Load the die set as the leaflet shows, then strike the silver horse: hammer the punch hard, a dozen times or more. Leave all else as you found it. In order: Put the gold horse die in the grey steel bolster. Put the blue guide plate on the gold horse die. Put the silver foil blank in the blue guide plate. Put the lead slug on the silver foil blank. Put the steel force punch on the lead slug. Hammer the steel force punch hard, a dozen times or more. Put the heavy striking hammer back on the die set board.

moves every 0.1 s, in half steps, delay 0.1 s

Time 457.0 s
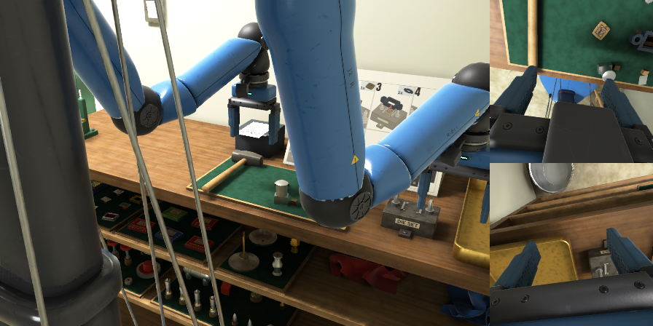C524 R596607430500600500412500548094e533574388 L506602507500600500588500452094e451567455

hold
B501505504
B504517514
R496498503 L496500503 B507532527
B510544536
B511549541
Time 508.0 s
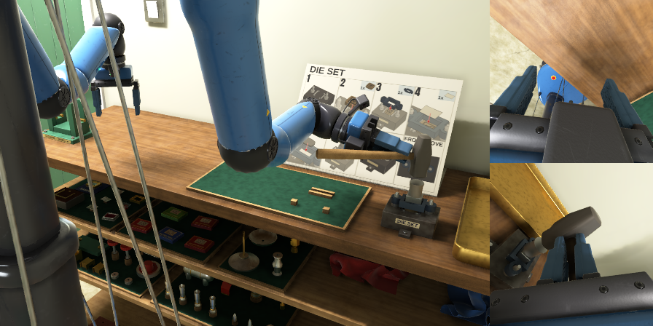C524 R588590472586516452494410458015e503573428 L413602554500600500599500512094e397567479

R510650488522500539500
R501530494501500506500
R482322511474500453500
R482330511479500457500
R488434500491502481500
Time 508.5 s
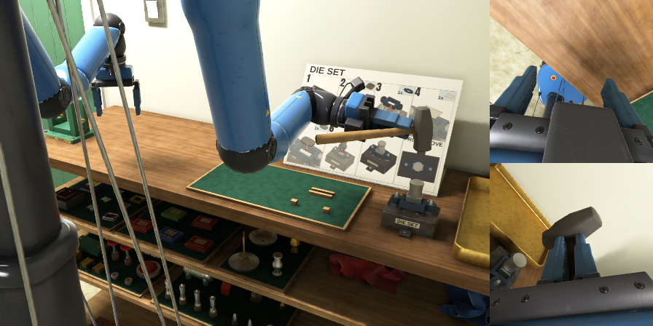C524 R586577473587504452484409463015e502573428 L413601554500600500599500512094e397567479

hold
R498496500
hold
hold
hold
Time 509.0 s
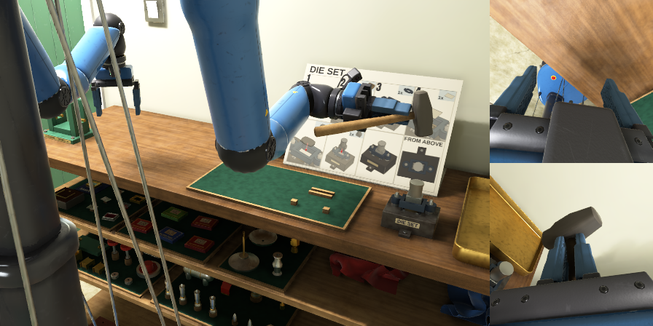C524 R586575473587500451480409465015e502573428 L413601554500600500599500512094e398567479

R498496498499500496500
hold
hold
hold
R517634491520498535500
R524728486534500559500
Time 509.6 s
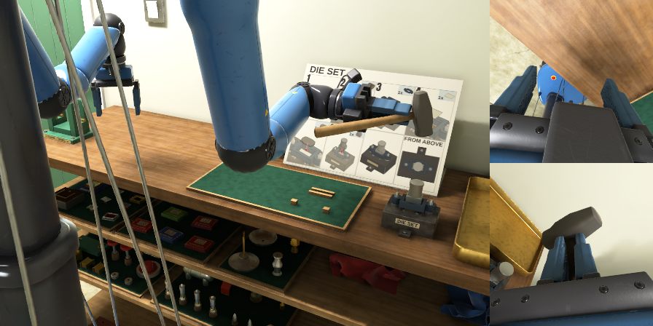C524 R586575472587500451480409465015e502573428 L413601554500600500599500512094e398567479

R503546493504502512500
R483342511477498459500
R496466503499498492500
R510648488522502539500
R501530494501502506500
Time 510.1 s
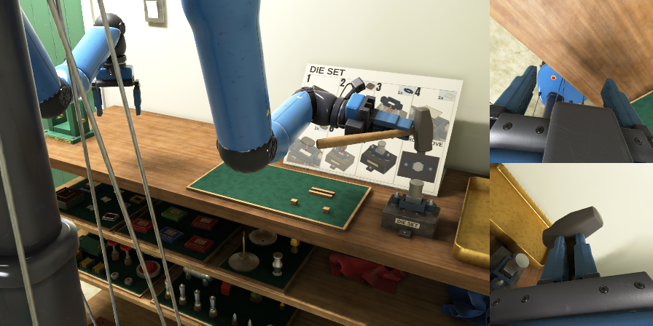C524 R588595472586521453497411455015e503573428 L413602554500600500599500512094e398567479

R483344509477500459500
R496468503499500494500
R512650488522502539500
R503532493503500506500
R483344509477500459500
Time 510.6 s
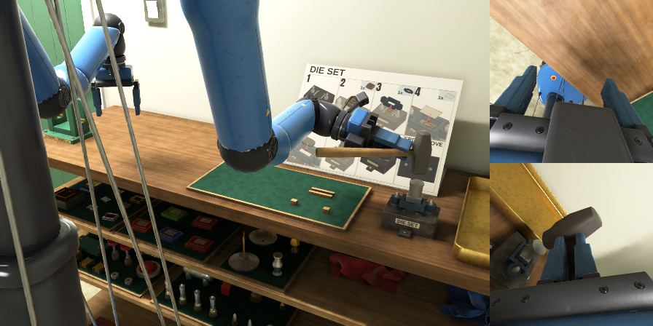C524 R588600471584526453501412453015e503573428 L413602554500600500599500512094e398567479

R496468503499500492500
R513650490522500539500
R503530493501500506500
R483344509477500459500
R496468503499500492500
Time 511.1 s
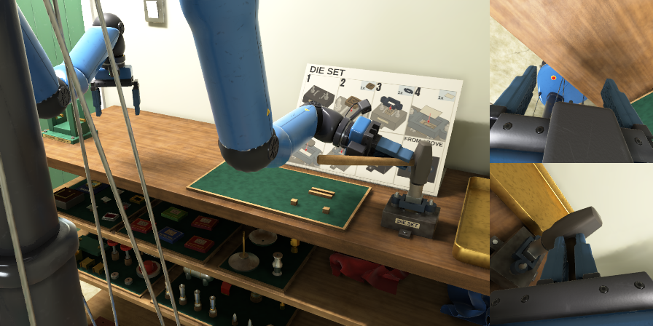C524 R588596471586520452497410456015e503573428 L413601554500600500599500512094e397567479

R512652488522502539500
R501532494503502506500
R483346509477500459500
R496468503499500494500
R513650490522500539500
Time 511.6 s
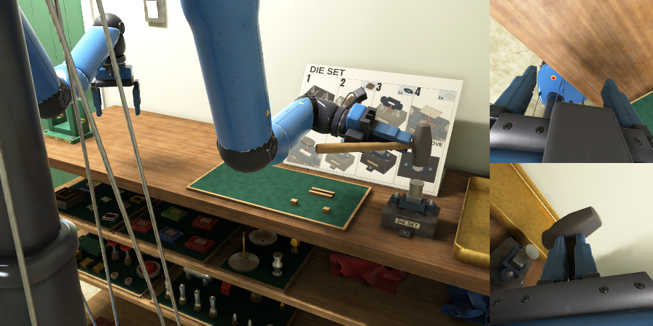C524 R587583473587509452488409460015e503573428 L413601554500600500599500512094e398566479

R503530493501500506500
R483344509477500459500
R496470503499500492500
R513652490522502539500
R503532493501502506500
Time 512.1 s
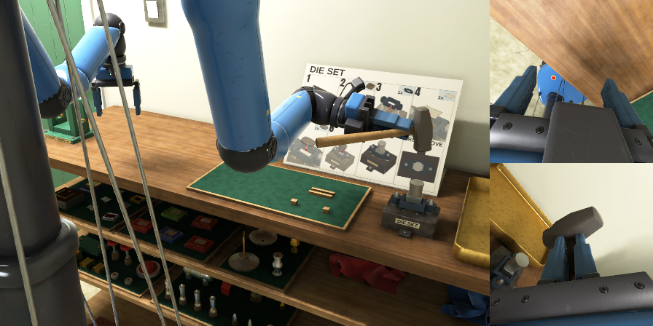C524 R588595472586520453497411455015e503573428 L413602554500600500599500512094e398567479

R483344509477500459500
R496470503499498492500
R513650490522500539500
R501530494503502506500
R483344509479500459500
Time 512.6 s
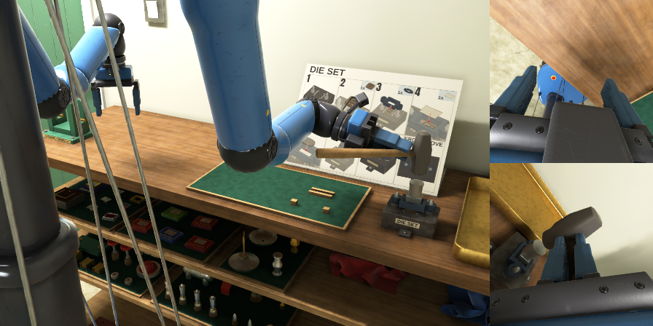C524 R589600471584526453501411454015e503573428 L413602554500600500599500512094e398567479

R496468503499500492500
R512650488522500539500
R503532493501500506500
R483346509477500459500
R496468503499500494500
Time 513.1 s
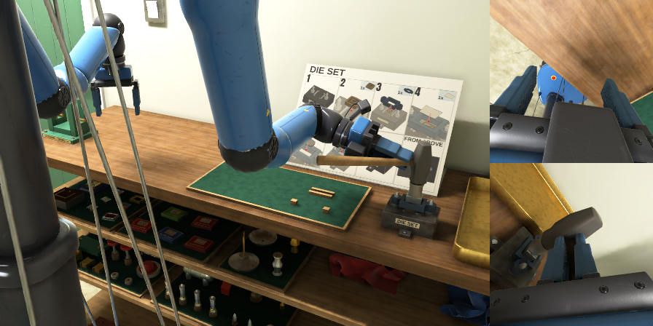C524 R588596471586520452497410456015e503573428 L413602554500600500599500512094e397567479

R512650488522502539500
R503532493501502506500
R483346509477500459500
R497468505499500492500
R511650490522500539500
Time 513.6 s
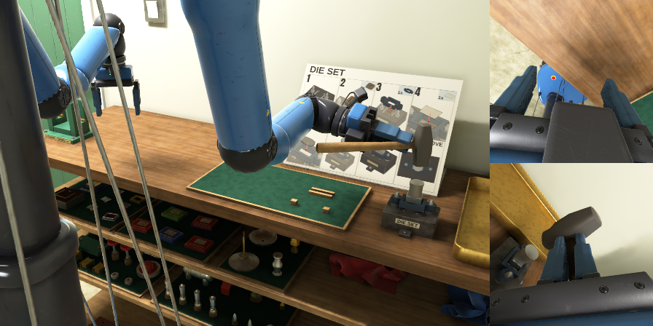C524 R587584472587510452488409460015e502573428 L413601554500600500599500512094e397567479

R501532494503500506500
R483346509477500459500
R496468503499500492500
R512650488522502539500
R503532493501502506500
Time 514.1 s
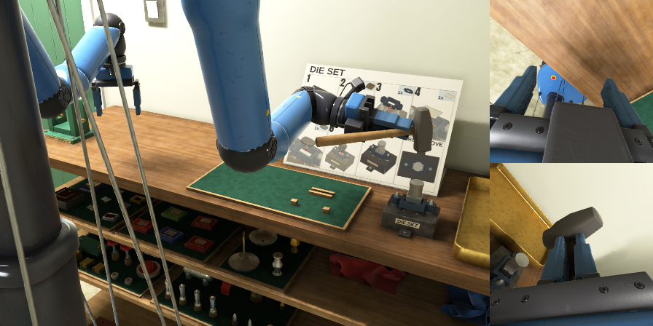C524 R587588472587515453492410457015e503573428 L413601554500600500599500512094e398566479

R482322511474500452500
R480330511479500455500
R486434500
R495488497497500494500
hold
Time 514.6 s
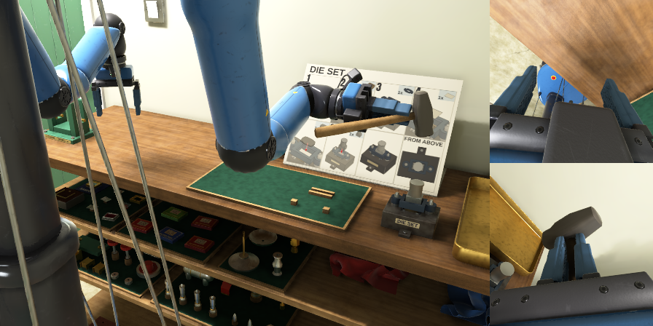C524 R586575472587500451480409464015e502573428 L413602554500600500599500512094e398567479

R504520497503500504500
R517636493520500535500
R522714488531500556500
R501536496504500510500
R481342509477498459500
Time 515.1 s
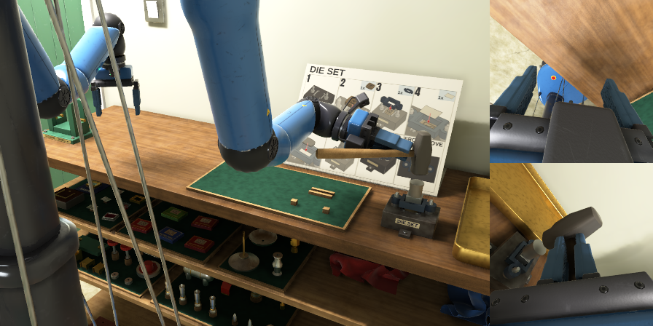C524 R589600471584524452499411454015e503573428 L413601554500600500599500512094e397566479

R496466503499500492500
R512650488522502539500
R503530493501500506500
R485344510477500459500
R499466504499500492500
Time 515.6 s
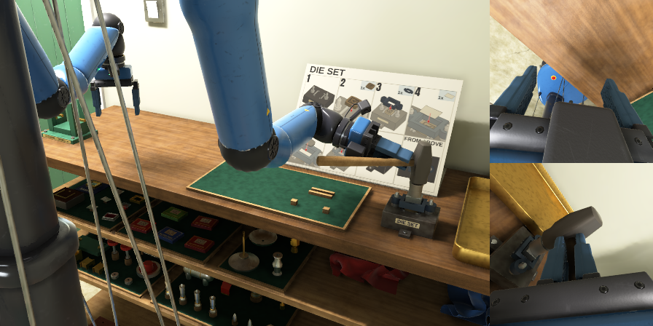C524 R588596471585521452497410456015e503573428 L413602554500600500599500512094e397567479

R511648490522500539500
R501530492503500506500
R483344509477500459500
R496468503499500492500
R513650490522502539500
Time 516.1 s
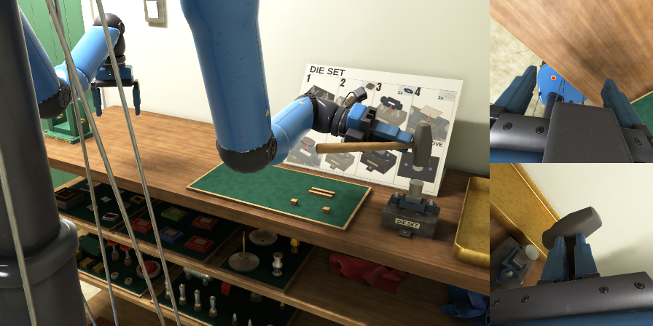C524 R587584472587510452489409460015e502573428 L413601554500600500599500512094e397567479

R503532493501500506500
R483344509477500459500
R496468503499500492500
R511650490522500539500
R501532494503502506500
